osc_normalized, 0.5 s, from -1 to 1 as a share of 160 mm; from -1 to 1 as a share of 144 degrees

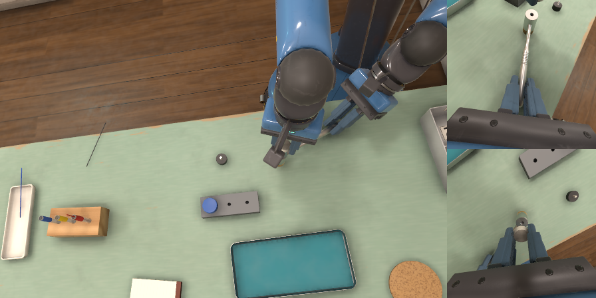R 561 36 942, 12 -6 -99, 30 -95 10, 23. L 450 96 871, 64 -34 -69, -47 -88 -1, 14. Camera 762 140 1572, -20 -30 -93, -53 84 -16

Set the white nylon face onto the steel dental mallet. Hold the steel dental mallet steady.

[0.013, -0.008, -0.055, 0.000, 0.000, 0.000, 1.00, 0.000, 0.000, 0.000, 0.000, 0.000, 0.000, 1.00]
